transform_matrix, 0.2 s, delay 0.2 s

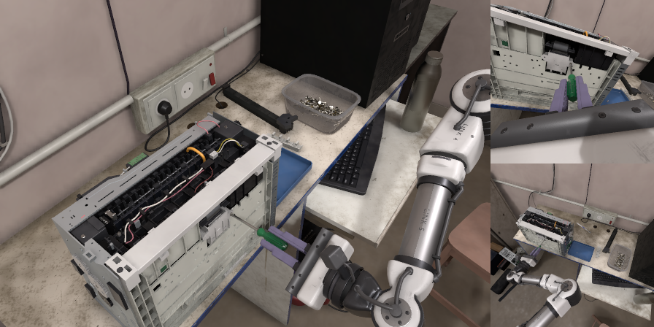R 752 148 950, 99 -10 -13, -2 -88 47, 15. Camera 543 493 1521, 44 -57 -70, -80 -60 -1
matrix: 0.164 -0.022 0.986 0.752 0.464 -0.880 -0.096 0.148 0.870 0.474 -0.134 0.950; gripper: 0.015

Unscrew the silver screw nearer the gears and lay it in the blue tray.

matrix: 0.197 -0.021 0.980 0.759 0.972 -0.125 -0.198 0.141 0.127 0.992 -0.004 0.952; gripper: 0.000
